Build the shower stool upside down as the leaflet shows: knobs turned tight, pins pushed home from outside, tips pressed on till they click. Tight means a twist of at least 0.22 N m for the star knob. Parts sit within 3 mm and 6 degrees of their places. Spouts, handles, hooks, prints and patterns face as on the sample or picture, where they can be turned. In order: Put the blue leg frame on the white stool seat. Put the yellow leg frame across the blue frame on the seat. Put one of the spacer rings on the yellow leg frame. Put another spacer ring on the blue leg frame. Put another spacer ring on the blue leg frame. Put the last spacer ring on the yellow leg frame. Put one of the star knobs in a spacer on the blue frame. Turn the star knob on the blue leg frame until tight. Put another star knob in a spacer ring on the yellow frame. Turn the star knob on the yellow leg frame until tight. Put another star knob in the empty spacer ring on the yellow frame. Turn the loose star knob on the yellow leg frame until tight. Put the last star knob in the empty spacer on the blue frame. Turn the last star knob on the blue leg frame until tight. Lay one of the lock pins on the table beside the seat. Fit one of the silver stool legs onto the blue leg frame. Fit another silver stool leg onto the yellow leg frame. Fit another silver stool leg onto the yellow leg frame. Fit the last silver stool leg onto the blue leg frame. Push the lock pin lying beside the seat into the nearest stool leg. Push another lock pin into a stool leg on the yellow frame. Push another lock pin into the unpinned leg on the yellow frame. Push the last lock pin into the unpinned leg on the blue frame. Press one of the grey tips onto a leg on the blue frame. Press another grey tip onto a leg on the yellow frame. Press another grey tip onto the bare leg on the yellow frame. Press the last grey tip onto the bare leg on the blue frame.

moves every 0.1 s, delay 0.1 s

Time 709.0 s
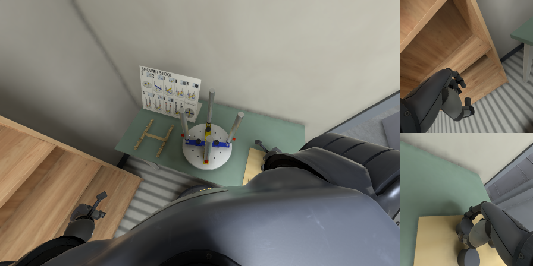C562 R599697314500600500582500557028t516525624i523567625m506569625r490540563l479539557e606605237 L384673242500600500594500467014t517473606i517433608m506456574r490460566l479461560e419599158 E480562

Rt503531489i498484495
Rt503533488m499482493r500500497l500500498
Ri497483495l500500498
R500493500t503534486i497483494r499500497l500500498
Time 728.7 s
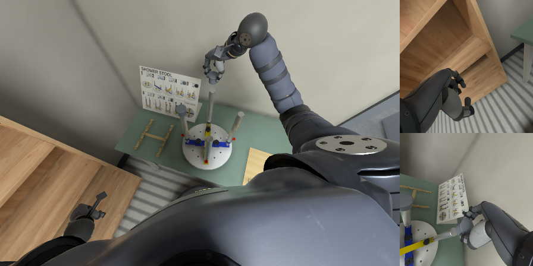C562 R510595366500600500434500575028t513525623i524567625m506569625r490543556l478542551e580598318 L383673242500600500594500467014t517473606i517433608m506456574r490460566l479461560e419599158 E480562

hold
R500501500500500499500
hold
hold
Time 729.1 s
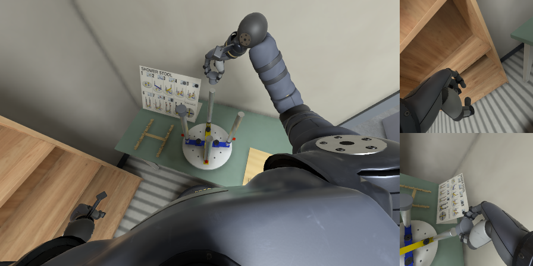C562 R510595366500600500434500575028t513525623i524567625m506569625r490543556l478542551e580597318 L384673242500600500594500467014t517473606i517433608m506456574r490460566l479461560e419599158 E480562

R500511499
R500520499500501501500
R500525499
R501523499
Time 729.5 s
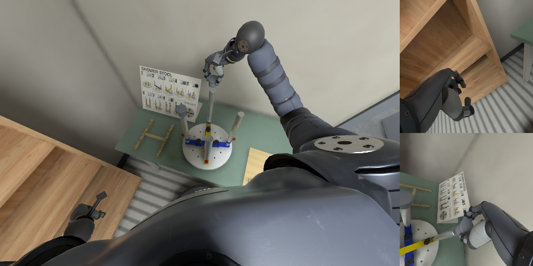C562 R510601366500600500435500576028t513525623i524567625m506569625r490543556l478542551e581600315 L384673242500600500594500467014t517473606i517433608m506456574r490460566l479461560e419599158 E480562

R501518499
R500512500
R499510500
R499509500
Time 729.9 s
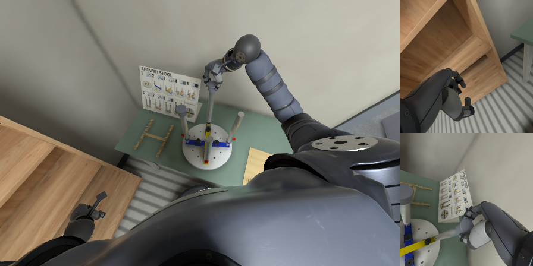C562 R510606366500600500435500576028t513525623i524567625m506569625r490543556l478542551e583602312 L384673242500600500594500467014t517473606i517433608m506456574r490460566l479461560e419599158 E480562

hold
hold
R500501499t507540483
hold
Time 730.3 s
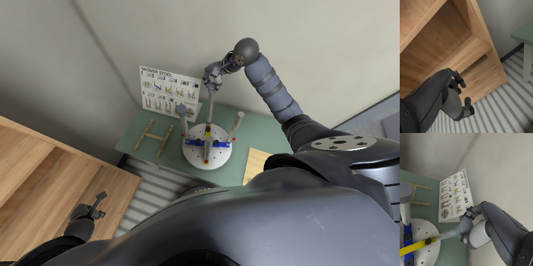C562 R510608366500600500435500576028t513525623i524567625m506569625r490543556l478542551e583603311 L383673242500600500594500467014t517473606i517433608m506456574r490460566l479461560e419599158 E480562

R500502500
R500507500
R500513499t505537485i497479492m500480492
R500514499t503530490i497483494m500484494r500501499
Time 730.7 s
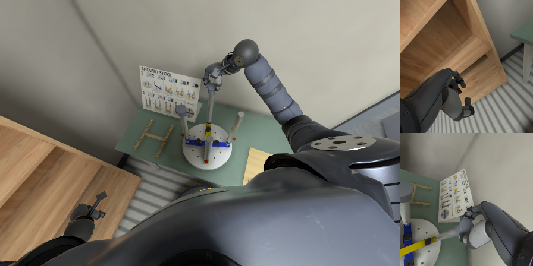C562 R510610366499600501435499576028t515524624i524567625m506568625r490543556l478542551e583604311 L384673242500600500594500467014t517473606i517433608m506456574r490460566l479461560e419599158 E480562

R500515500499500499500t504532489i497481494m500483494
R501515500t504537486i497479493m500481493
R501517500t505540483i497477492m500479492
R501520500t505541482i498479492m499480491r499500500
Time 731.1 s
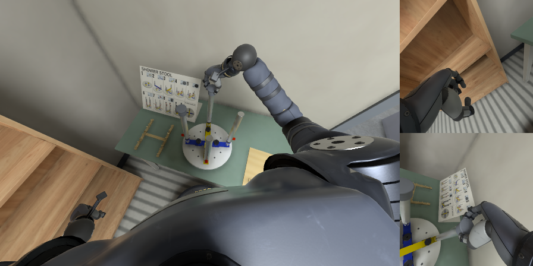C562 R510612366500600501435499576028t515524624i523567625m507568625r490543555l478542550e584605310 L384673243500600500594500467014t517473606i517433608m506456574r490460566l479461560e419599159 E480562

R500521500
hold
R501515500
hold
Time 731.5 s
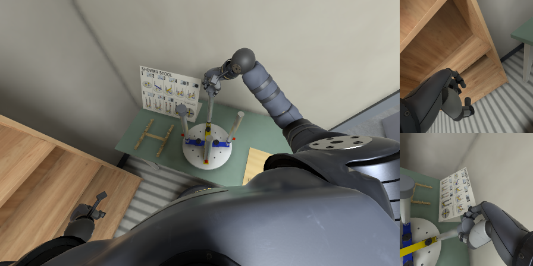C562 R509614366499600502435498576025t516525623i525563624m505568623r489543555l478542550e584605309 L384673243500600500594500467014t517473606i517433608m506456574r490460566l479461560e419599159 E480562

hold
R501507500t502521494i498491498m501490497
R500501500t500499500i500499500m500499500
R499500500t500499500i500501500m500501500
R500500500t500498500i500502500m500502500
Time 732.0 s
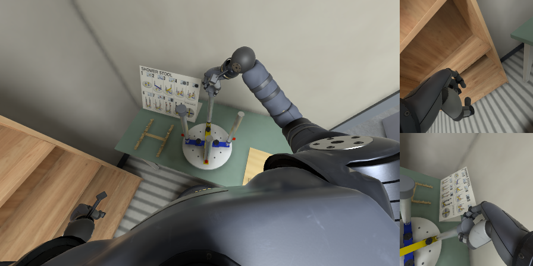C562 R509614365500600500435500576029t516523624i525564624m505568624r489543555l478542550e584605309 L384673242500600500594500467014t517473606i517433608m506456574r490460566l479461560e419599158 E480562

R500499499t500498500i500504500m500504500
Rt500493500i500510501m500508501r500499502l500499501
Rt499489500i499515501m501514501r500498506l501498505
Rm501510501r500499504l500499504
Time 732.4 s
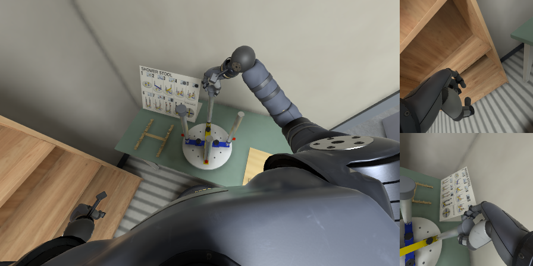C562 R509613365500600500435500576045t516516624i525574625m505578625r490542558l478541552e583605309 L384673242500600500594500467014t517473606i517433608m506456574r490460566l479461560e419599158 E480562

Rt499495500i499507500m501504500r501497504l501498504
Ri499503500r500499505l501499504
R500494500r500499505l501499504
R500481500
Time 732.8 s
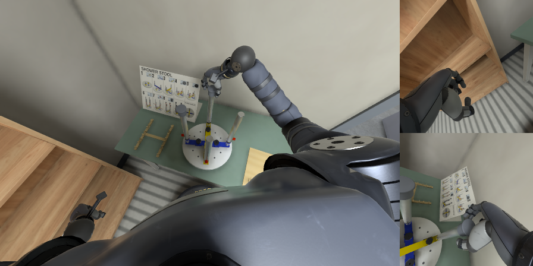C562 R509612365500600500435500576056t515511624i524582625m506582625r490540564l479539558e583604310 L384673242500600500594500467014t517473606i517433608m506456574r490460566l479461560e419599158 E480562

R505469498r500500502
R514463494500501500500m500501500l500500501
R526473488500502500500
R539492481500503500500
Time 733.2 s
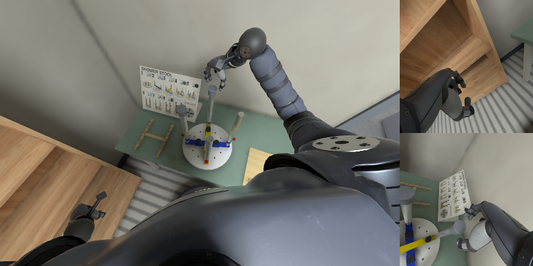C562 R515599363500600500436500577056t515511624i523582625m506582625r490540566l479539559e587599313 L384673242500600500594500467014t517473606i517433608m506456574r490460566l479461560e419599157 E480562

R548508476500503500500e541501462
R550513475500504500500e542501454
R548515476499504500500e538501449
R546518477499503500500e530503446
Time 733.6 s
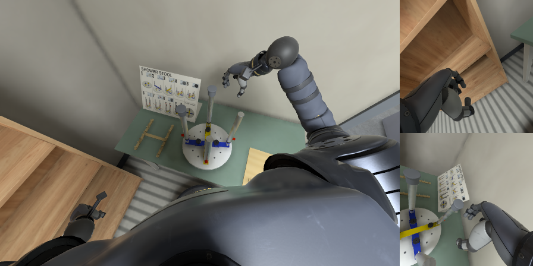C562 R533602354500600501440499580056t515511624i523582625m506583625r490540566l478539560e599600300 L383673242500600500594500467014t517473606i517433608m506456574r490460566l479461560e419599158 E480562

R545523478499503500500e520509441
R544526478500503500500e510514439
R544528478500503499500e502515439
R543531478500504499500
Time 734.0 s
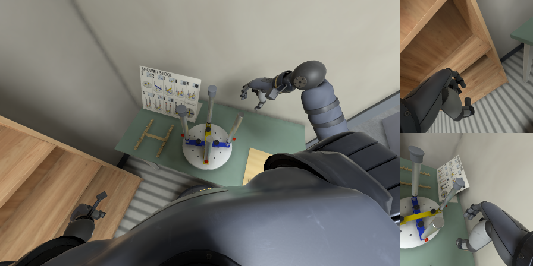C562 R554613344499600501444499583056t515511624i523582625m506583625r490540566l478539560e609605268 L383673242500600500594500467014t517473606i517433608m506456574r490460566l479461560e419599158 E480562

R542533479499504499500
R540534480499503499500
R539535480500502499500
R539536480500503500500
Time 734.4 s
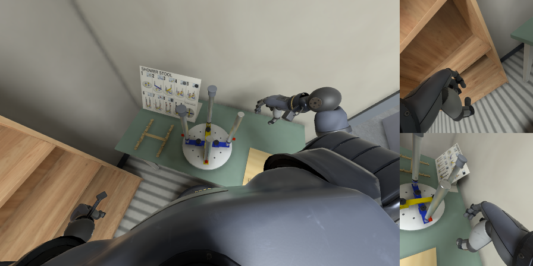C562 R572627335500600500447500585056t515511624i523582625m506583625r490540566l478539560e605608245 L384673242500600500594500467014t517473606i517433608m506456574r490460566l479461560e419599158 E480562

R539536480500503500500
R538536481500503500500
R538536481500503499500
R538536481500503499500
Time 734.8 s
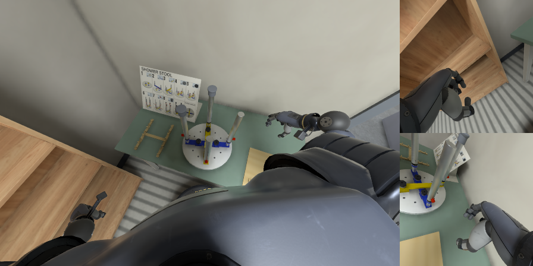C562 R589642327499600500451499587056t515511624i523582625m506583625r490540566l478539560e600608229 L384673242500600500594500467014t517473606i517433608m506456574r490460566l479461560e419599158 E480562

R538535481
R539535480500502500500
R539535480500503500500
R538536480499503500500e493503495
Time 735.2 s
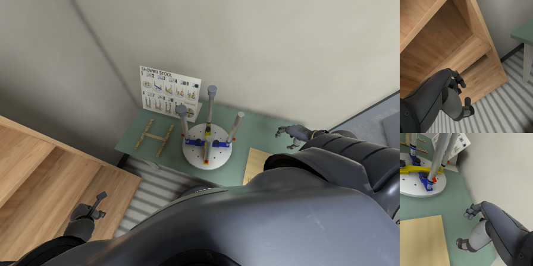C562 R605656318499600500455499589056t515511624i523582625m506583625r490540566l478539560e597606223 L384673242500600500594500467014t517473606i517433608m506456574r490460566l479461560e419599158 E480562

R538536481500503499500
R538536481500503499500
R538535481500503499500
R537533482500503500500
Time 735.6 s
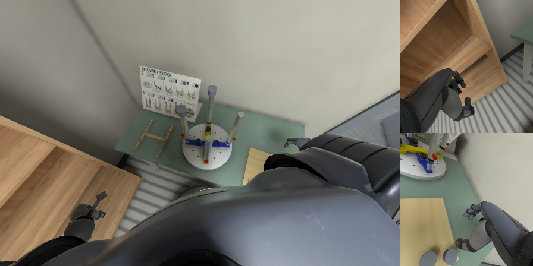C562 R622671310500600500459500591056t515511624i523582625m506583625r490540566l478539560e595608224 L384673242500600500594500467014t517473606i517433608m506456574r490460566l479461560e419599158 E480562

R532530484
R525523488500501499500
R515514492500501499500
R506506496
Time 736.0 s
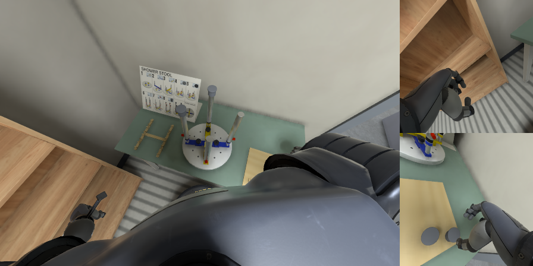C562 R633681305499600501461499592056t515511624i523582625m506583625r490540566l478539560e596609228 L383673242500600500594500467014t517473606i517433608m506456574r490460566l479461560e419599158 E480562

R501502499
hold
hold
hold
hold
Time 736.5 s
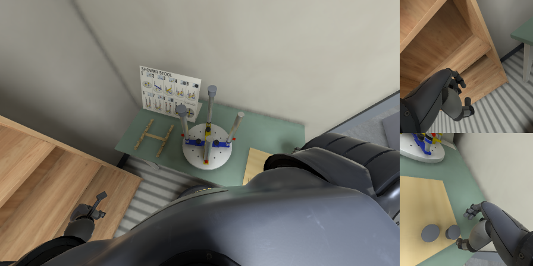C562 R633681305500600500461499592056t515511624i523582625m506583625r490540566l478539560e597609228 L383673242500600500594500467014t517473606i517433608m506456574r490460566l479461560e419599158 E480562

hold
R499512497
R499523495499500500500
R500529496
R500528498
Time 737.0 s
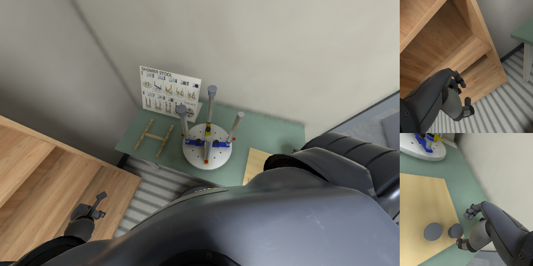C562 R633686304499600500461500592056t515511624i523582625m506583625r490540566l478539560e596611229 L384673242500600500594500467014t517473606i517433608m506456574r490460566l479461560e419599158 E480562

R500525499
R500520499
R500511500
hold
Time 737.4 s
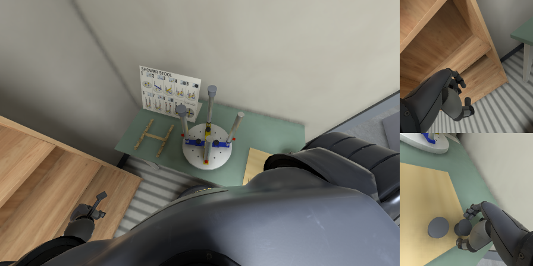C562 R633697303499600499461500592056t515511624i523582625m506583625r490540566l478539560e594614235 L384673242500600500594500467014t517473606i517433608m506456574r490460566l479461560e419599158 E480562

hold
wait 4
Rt500506500i500495500m500496500
hold
Ri500495500m500496500
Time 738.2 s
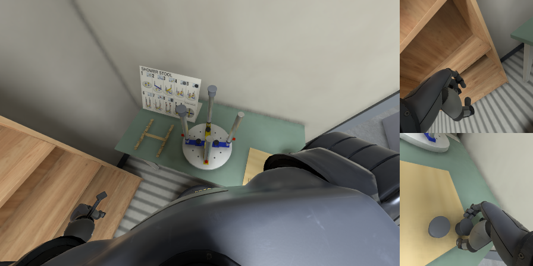C562 R633697303500600500461500592055t515512624i523581625m506582625r490540566l478539560e594614235 L384673242500600500594500467014t517473606i517433608m506456574r490460566l479461560e419599158 E480562

Rt500504500i500495500m500496500
Rt500504500i500495500m500496500
Ri500495500m500496500
Rt500503500i500496500m500496500
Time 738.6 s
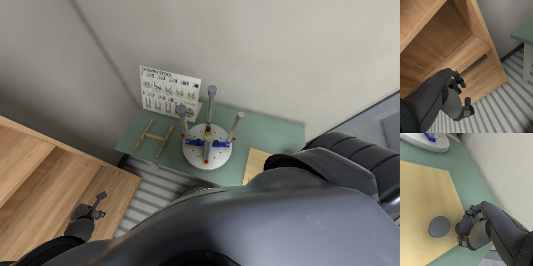C562 R633697303500600499461500592041t515519624i523573625m506576625r490540566l478539560e594614235 L384673242500600500594500467014t517473606i517433608m506456574r490460566l479461560e419599158 E480562

Rt500503500i500496500m500496500
Rt500503500i500496500m500496500
Rt500503500i500496500m500496500
Rt500499500i501500500m500501500
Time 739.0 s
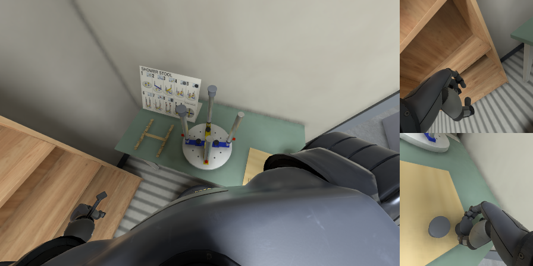C562 R633697303500600499461500592035t515521624i524569625m506572625r490540566l478539560e594614235 L384673242500600500594500467014t517473606i517433608m506456574r490460566l479461560e419599158 E480562

Rt501516497i499493498m500494498r500500499l500500499
Rt503533490i498485496m500486495r500500497l501500497
Rt505542482i497479493m499480492
Rt504538484m499480492r500500497l501501497
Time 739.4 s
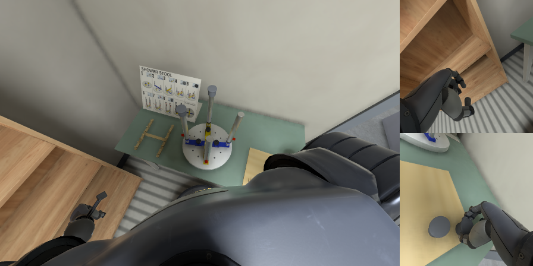C562 R633697303500600499461500592028t515526623i524567625m506570624r490540564l479539557e594614235 L384673242500600500594500467014t517473606i517433608m506456574r490460566l479461560e419599158 E480562

Rt504539483i497477492m499478491r500500497l501501497
hold
Rr500500497l500500498
Rt504539482r500501497l500500498
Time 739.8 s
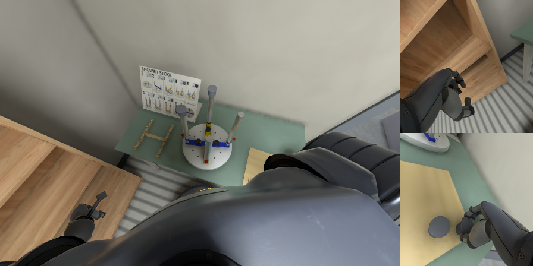C562 R633697303500600499461500592027t515526624i523567625m504570624r490540560l479540554e594614235 L384673242500600500594500467014t517473606i517433608m506456574r490460566l479461560e419599158 E480562

R500493500
R500480500r500501498l500501498
R495468500500498500500
R487461501500495500500
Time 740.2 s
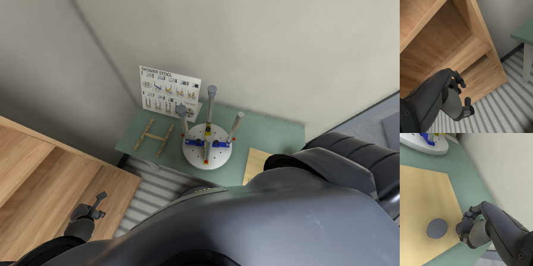C562 R632689303500600500460500592027t515526624i523567625m504570624r490541558l479541552e595612230 L383673242500600500594500467014t517473606i517433608m506456574r490460566l479461560e419599158 E480562

R477460503500490500500r500501499l500501499
R466463505500485500500
R458466506500482501500
R455467506500481501500m501478491r499501499
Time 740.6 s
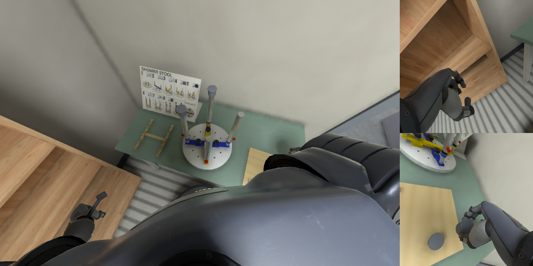C562 R621674304501600499445501584027t515526624i523567625m504570624r490542557l478541551e596607223 L384673242500600500594500467014t517473606i517433608m506456574r490460566l479461560e419599158 E480562

R455467507500481501500
R455467507499480501500
R455467506499480501500
R456467507500480501500
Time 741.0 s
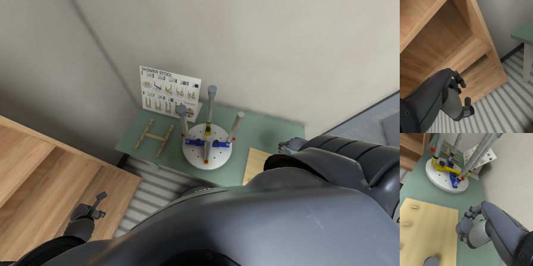C562 R600657307500600499422501562027t515526624i523567625m505570625r490542556l478542551e600602220 L384673242500600500594500467014t517473606i517433608m506456574r490460566l479461560e419599158 E480562

R455467506500480502500
R455467507499480502500
R455467507499480501500t503539483
R455467507500481501500
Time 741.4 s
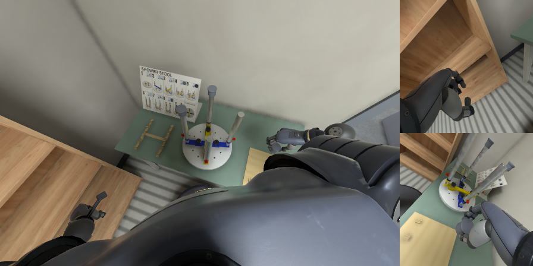C562 R580643310500600498407501536027t515526624i523567625m505570625r490542556l478542551e607599227 L384673242500600500594500467014t517473606i517433608m506456574r490460566l479461560e419599158 E480562

R455467506500481501500
R455467505500480501500
R455468503500480501500
R454469502500481501500
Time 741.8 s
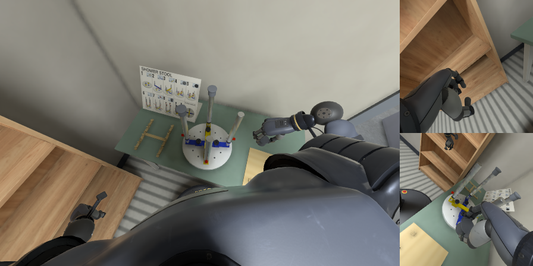C562 R561628311500600498400500508027t514526624i523567625m505570625r490542556l478542551e615596243 L384673242500600500594500467014t517473606i517433608m506456574r490460566l479461560e419599158 E480562

R454469500500481501500
R453470499500480501500
R455472497500481501500
R457474496500483501500
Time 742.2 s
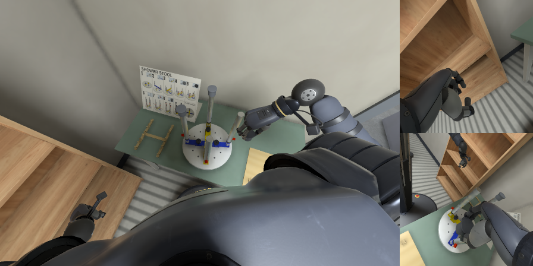C562 R543617311500600498402500482027t514526624i523567625m505570625r490542556l478542551e619592262 L383673242500600500594500467014t517473606i517433608m506456574r490460566l479461560e419599158 E480562

R461477496501484502500e502463562
R468481496501487502500e498467551
R474485496500490501500e491482541
R476487496500491501500e482504535
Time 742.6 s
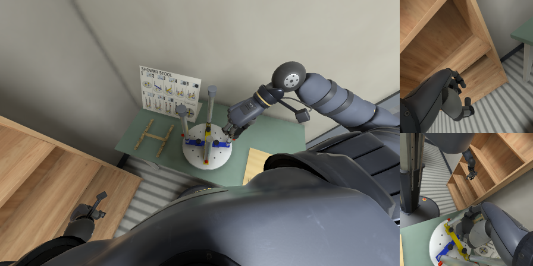C562 R528607308501600499408501460027t514526624i523567625m505570625r490542556l478542551e619577292 L384673242500600500594500467014t517473606i517433608m506456574r490460566l479461560e419599158 E480562

R476487497500491502500
R469484495500488502500
R462480492500485501500
R463481492501485500500
